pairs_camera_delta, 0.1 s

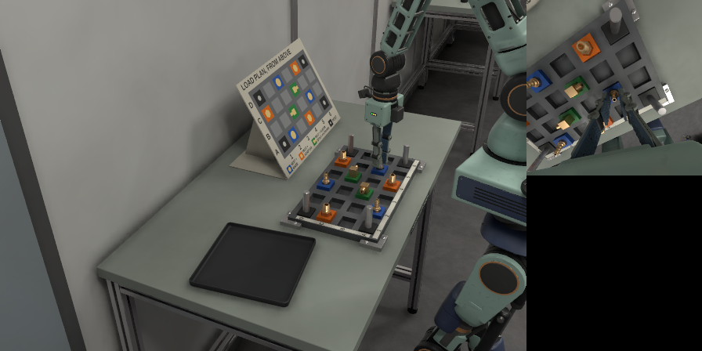R 323 -48 1594, 4 85 52, 67 -41 62, 19. Base. Camera 871, -4 -85 -53

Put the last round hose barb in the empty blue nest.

position x=+0 y=-3 z=-2 grip=+7 | base forward=+0 left=+0 turn_left=+0.0
